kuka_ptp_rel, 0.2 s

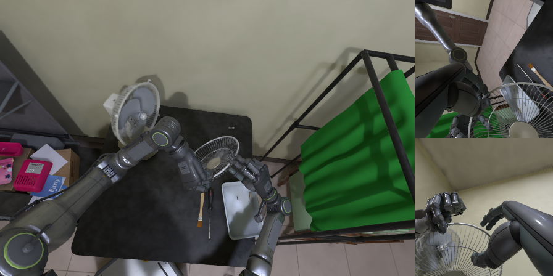R joints 56 -6 27 124 -89 -102, 676 160 337, -19 97 -14, -2 14 99, 66, tips 18 13 149, 28 98 149, 7 97 149, -12 48 79, -25 47 71. L joints 29 29 120 82 -99 -89, 570 191 322, 59 -35 -73, 57 82 7, 0, tips 19 -51 147, 27 -68 147, 8 -65 148, -12 -51 66, -26 -50 60. Torso joints 773. Camera 347 78 1097, 38 27 -88, 75 -65 12

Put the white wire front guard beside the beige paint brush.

R: PTP_REL {A1 0.14, A2 -0.03, A3 -0.36, A4 0.22, A5 -0.12, A6 -0.14}
R: GRIP(62.7)
